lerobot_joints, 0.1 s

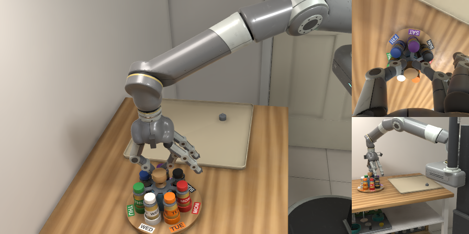R joints -35 65 -33 57 10 78 160, 741 240 138, 0 0 -100, -100 -4 0, 12, tips 0 -21 174, 30 110 168, 0 14 175, -30 110 168. Torso joints 882. Camera 651 1054 864, 3 -82 -57, -100 2 -8
{"j1.pos": -34.5, "j2.pos": 64.6, "j3.pos": -32.5, "j4.pos": 57.0, "j5.pos": 9.6, "j6.pos": 78.4, "j7.pos": 160.4, "grip.pos": 8, "thumb_x.pos": 0.0, "thumb_y.pos": -21.3, "thumb_z.pos": 173.7, "index_x.pos": 30.3, "index_y.pos": 110.1, "index_z.pos": 168.1, "middle_x.pos": 0.0, "middle_y.pos": 14.1, "middle_z.pos": 174.7, "ring_x.pos": -30.3, "ring_y.pos": 110.0, "ring_z.pos": 168.3, "t1.pos": 882.0}

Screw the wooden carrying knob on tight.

{"j1.pos": -34.3, "j2.pos": 64.1, "j3.pos": -31.3, "j4.pos": 57.3, "j5.pos": 9.2, "j6.pos": 77.7, "j7.pos": 156.3, "grip.pos": 37, "thumb_x.pos": 0.0, "thumb_y.pos": -38.9, "thumb_z.pos": 175.5, "index_x.pos": 30.3, "index_y.pos": 123.5, "index_z.pos": 158.1, "middle_x.pos": 0.0, "middle_y.pos": 41.5, "middle_z.pos": 178.3, "ring_x.pos": -30.3, "ring_y.pos": 124.4, "ring_z.pos": 157.2, "t1.pos": 881.9}
